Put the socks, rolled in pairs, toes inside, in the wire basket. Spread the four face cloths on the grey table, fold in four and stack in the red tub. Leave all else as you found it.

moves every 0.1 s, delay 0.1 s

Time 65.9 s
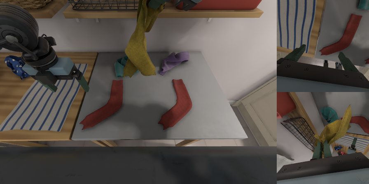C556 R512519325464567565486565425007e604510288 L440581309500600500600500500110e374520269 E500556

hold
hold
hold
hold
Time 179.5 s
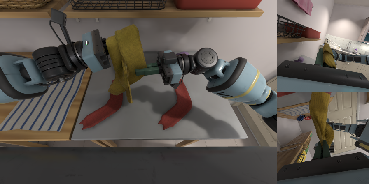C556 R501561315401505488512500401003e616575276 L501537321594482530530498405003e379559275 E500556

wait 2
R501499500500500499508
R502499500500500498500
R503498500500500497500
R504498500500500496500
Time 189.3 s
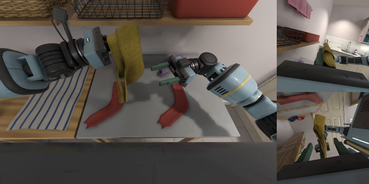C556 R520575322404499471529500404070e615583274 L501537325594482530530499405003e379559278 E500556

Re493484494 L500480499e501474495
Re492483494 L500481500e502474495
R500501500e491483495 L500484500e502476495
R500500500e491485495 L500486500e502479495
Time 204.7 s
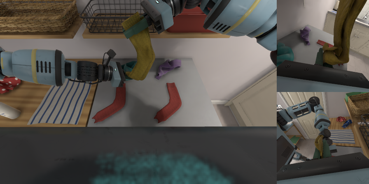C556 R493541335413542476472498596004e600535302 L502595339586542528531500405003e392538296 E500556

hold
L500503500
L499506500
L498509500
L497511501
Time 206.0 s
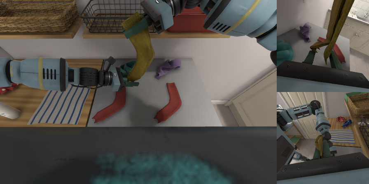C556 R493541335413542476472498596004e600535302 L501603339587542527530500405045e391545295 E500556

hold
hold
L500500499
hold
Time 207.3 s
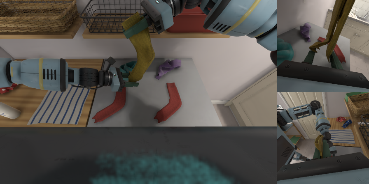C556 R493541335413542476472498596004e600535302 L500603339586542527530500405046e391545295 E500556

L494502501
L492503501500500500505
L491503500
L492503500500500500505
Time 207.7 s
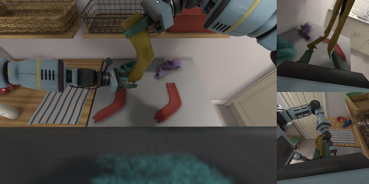C556 R493541335413542476472498596004e600535302 L497604340586542527530500405061e390545294 E500556

L494502500
L495501501
hold
hold
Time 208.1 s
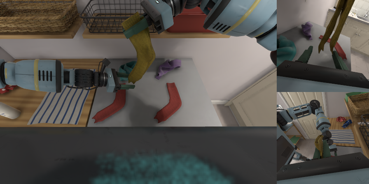C556 R493541335413542476472498596004e600535302 L495605340586542527530500405066e388544293 E500556

hold
hold
hold
hold
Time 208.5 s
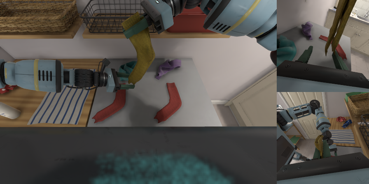C556 R493541335413542476472498596004e600535302 L495605340586542527530500405066e388544293 E500556

hold
hold
hold
hold
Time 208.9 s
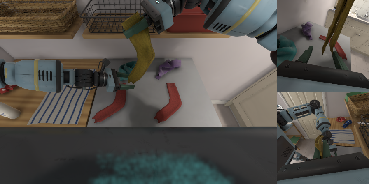C556 R493541335413542476472498596004e600535302 L495605340586542527530500405066e388544293 E500556

hold
L502498499500500500491
L503496498500500500483
L505493498
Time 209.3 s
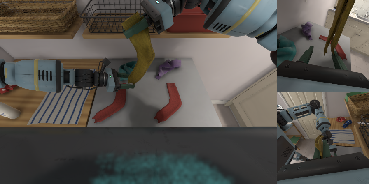C556 R493541335413542476472498596004e600535302 L495605340586542527530500405055e388544293 E500556

L506491498500500500491
L506492498
L504494498
hold
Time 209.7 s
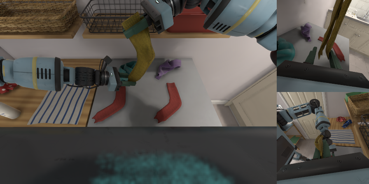C556 R493541335413542476472498596004e600535302 L498601339586542527530500405040e389543294 E500556

L501499500
hold
L500500500
hold
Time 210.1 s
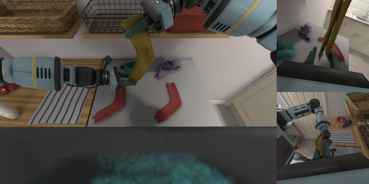C556 R493541335413542476472498596004e600535302 L498601339586542527530500405040e389542294 E500556

L500500500500500500480
hold
hold
hold
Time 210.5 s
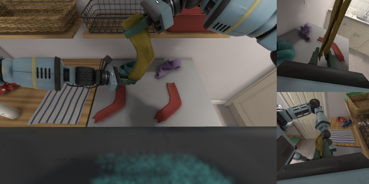C556 R493541335413542476472498596004e600535302 L498601339586542527530500405020e389542294 E500556

L500500500500500500480
hold
hold
hold
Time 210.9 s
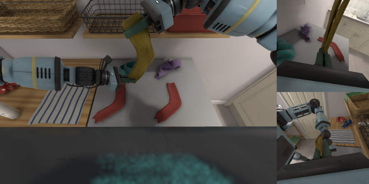C556 R493541335413542476472498596004e600535302 L498601339586542527530500405004e389542294 E500556

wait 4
R502499499499500502500 L501499500
R505499499500500505500e506513498 L503498500501500499500
R509499498500500508500e510523497 L506497501502499497500
R511498497500500511500e513526494 L508497501502499495500
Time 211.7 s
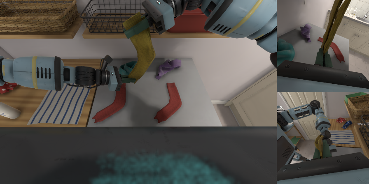C556 R494541334411539476472497596004e602538302 L499600339587541528530500405004e389543294 E500556

R514497496500500514500e514531491 L509496501501499494500
R517495495500499516500e513536489 L510493502502499494500
R519497496500500517500e511542487 L512495501502499494500
R519497496500500517500e508543486 L512494501503499493500
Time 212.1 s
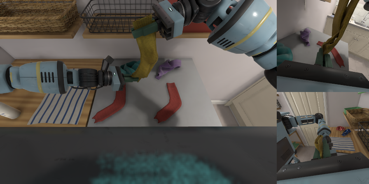C556 R500540333405521475473491596004e608551298 L503598339589534530532500405004e388552293 E500556

R519496495501500517500e505541485 L511493502503499493500
R518497495500499517500e501540485 L510495502502499494500
R516496496500499515500e498535487 L509494501502499494500
R514497497500500512500e495530488 L508496501502499495500
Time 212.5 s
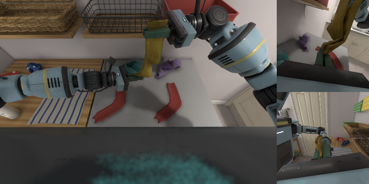C556 R509538330403497475476484596004e610569291 L508596340592524532533500406004e390562291 E500556

R509498497500500509500e494523491 L506497501501499496500
R506498498500500506500e495515494 L504497501
L501501500500500499500
R501500500
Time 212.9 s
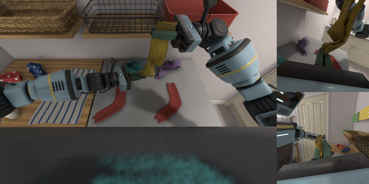C556 R514537329405483475479480596004e608580287 L511594340593518533534500406004e391568290 E500556

hold
L500500500
hold
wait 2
R499500502501500500500 L500500500481496493500
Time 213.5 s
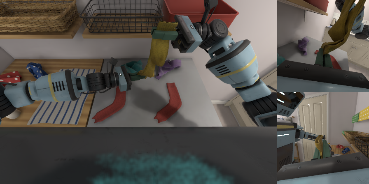C556 R514537329405483475479480596004e608580287 L511594340593518533534500406004e391569290 E500556

R498500503e492505502 L500500500463493486500
R497500504e490507502 L500500500456492484500
R497500504e492505502 L500500500456492484500
R498500503 L500499500457492484500
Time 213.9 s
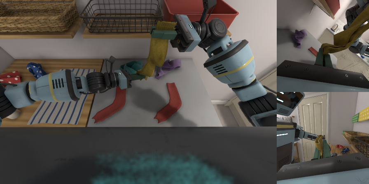C556 R513537330405483475479479595004e605581288 L511594340593518534538454420004e391569290 E500556

R499500504 L500500500456492484500
R498500504 L500500500456492484500
R497501503 L500500500457492484500
R498503503 L500500500457492484500
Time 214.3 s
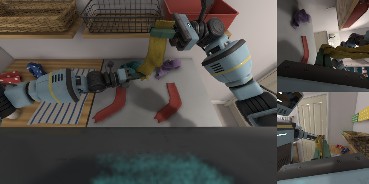C556 R512537332405483475478479595004e604582289 L511594340593518533527407474004e391569290 E500556

R498504502 L500500500456492484500e500510496
R498505501 L500500500456492484500e501519491
R498505501 L500500500456492483500e503526487
R498505500 L500499501456492483500e503521489
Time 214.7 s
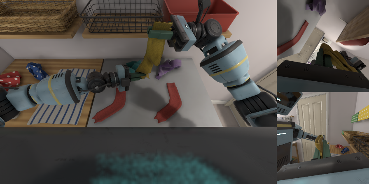C556 R511539333405483475479480596004e603582289 L511594340593518533503409541004e391574287 E500556

R498506500 L500501500457492484500
R499505501500500501500 L500500500457492484500
R499505501 L500499500456492484500e502511495
R498506500 L500501500455492484500
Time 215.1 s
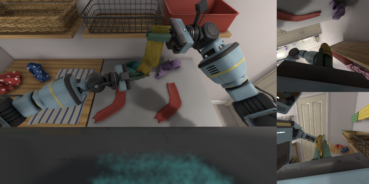C556 R511541333405482475479479595004e602584289 L511594340593517533477456587004e392581284 E500556

R498505500 L500500500458492485500
R499502500 L500499500474495491500
L500501500492498497500
hold
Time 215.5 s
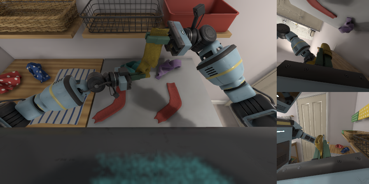C556 R510543333405482475479479595004e601585288 L511594340593518533464514592004e394584282 E500556

hold
L500500500499500500500
hold
hold
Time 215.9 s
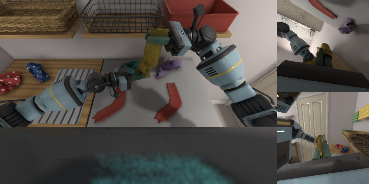C556 R510543333405482475479479595004e601585288 L511594340593518533464516592004e394585282 E500556

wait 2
R499503501 L500500500483497494500
R499506502 L500500500466494487500
R498508502 L500500500460492485500e502506496
R498507502 L500500500460492485500
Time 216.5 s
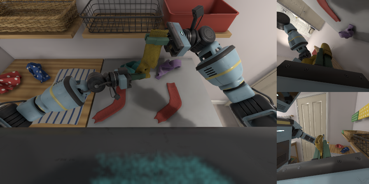C556 R510544333405482475479479595004e601585288 L511594340593518533463541583004e394587281 E500556

R498507502499500499500 L500500500460493485500
R498508502 L499501500460493485500
R499507502 L499500501460493486500e502505497
R499507502 L500500500460493486500
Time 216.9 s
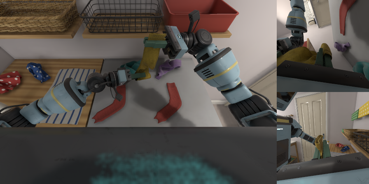C556 R509548334405483475478480596004e600586288 L511594340593517533470587538004e396590279 E500556

R498506502 L501500500460492485500
R498506501499500500500 L500500500460492485500
R498507501 L500500500460493485500e503506496
R498507502 L500500500460493485500
